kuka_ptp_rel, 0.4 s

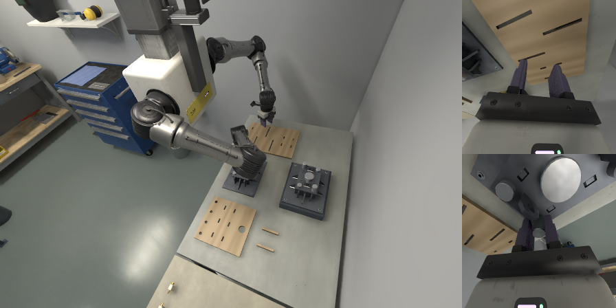R joints 63 -6 -127 104 53 -69 -23, 206 81 94, 0 0 -100, -50 -86 0, 21. L joints 34 70 -81 127 47 -68 33, 279 321 147, -1 0 -100, 51 86 0, 40. Torso joints 595. Base. Camera 556 -600 1022, -34 55 -76, 91 38 -13

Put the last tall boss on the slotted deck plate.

R: GRIP(40.4)
